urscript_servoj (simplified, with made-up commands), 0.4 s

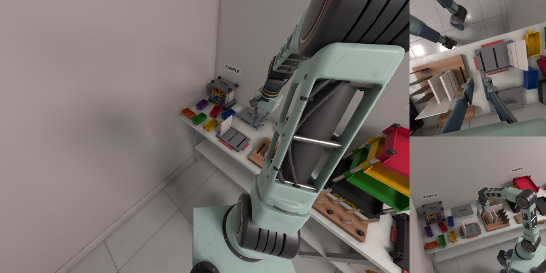R joints 14 19 -6 109 3 52 25, 455 -151 153, 1 0 -100, 73 68 1, 24. Torso joints 338. Base. Camera -4 131 647, 63 -3 -78, -6 -100 0
servoj([0.2508, 0.3369, -0.1125, 1.8947, 0.0559, 0.9044, 0.4334])
rq_move(211)
set_torso([0.338])
set_base([0.000, 0.000, 0.0000])

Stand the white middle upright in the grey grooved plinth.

servoj([0.3952, 0.2885, -0.1712, 1.9632, 0.0575, 0.8912, 0.2372])
set_base([0.000, 0.000, -0.0002])
